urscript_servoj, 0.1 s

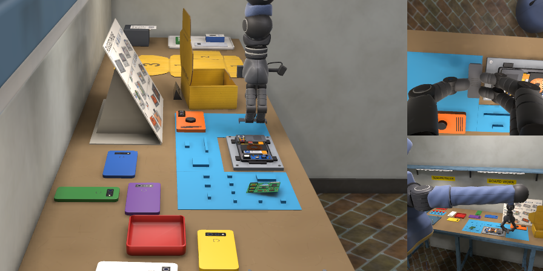R joints 96 58 -117 88 -68 4 15, 764 -549 46, 0 1 -100, -26 96 1, 16, tips 0 -21 158, 15 18 160, -15 18 160. Torso joints 746. Base. Camera 514 1228 622, 20 -92 -33, -97 -22 3
servoj([1.6755, 1.0192, -2.0453, 1.5410, -1.1863, 0.0687, 0.2537])
rq_move(228)
set_thumb([0.000, -0.021, 0.158])
set_index([0.015, 0.018, 0.160])
set_middle([-0.015, 0.018, 0.160])
set_torso([0.746])
set_base([0.000, 0.000, 0.0000])

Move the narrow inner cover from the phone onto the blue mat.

servoj([1.6867, 1.0294, -2.0711, 1.4535, -1.1782, 0.1002, 0.1627])
rq_move(253)
set_thumb([0.000, -0.018, 0.157])
set_index([0.015, 0.016, 0.160])
set_middle([-0.015, 0.016, 0.159])
set_torso([0.744])
set_base([0.000, 0.000, -0.0003])
